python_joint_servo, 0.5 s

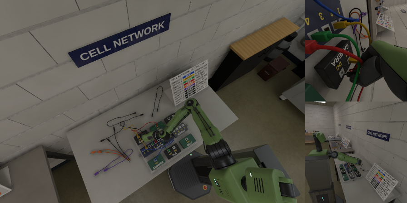R joints -31 69 120 -53 24, 410 -471 933, 18 -68 -71, 96 29 -3, 1, tips 15 35 125, 17 57 126, 6 45 63, -10 43 56. Torso joints 760. Base. Camera 452 -210 2116, -16 -39 -91, -94 33 2
arm.servo_j([-0.537, 1.206, 2.093, -0.926, 0.422])
arm.gripper.move(0.001)
arm.move_thumb(0.015, 0.035, 0.125)
arm.move_index(0.017, 0.057, 0.126)
arm.move_middle(0.006, 0.045, 0.063)
arm.move_ring(-0.010, 0.043, 0.056)
torso.move(0.760)
base.move(0.000, 0.000, 0.000)

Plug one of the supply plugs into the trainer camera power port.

arm.servo_j([-0.530, 1.197, 2.091, -0.928, 0.411])
arm.gripper.move(0.000)
arm.move_thumb(0.016, 0.043, 0.122)
arm.move_index(0.018, 0.049, 0.123)
arm.move_ring(-0.010, 0.043, 0.057)
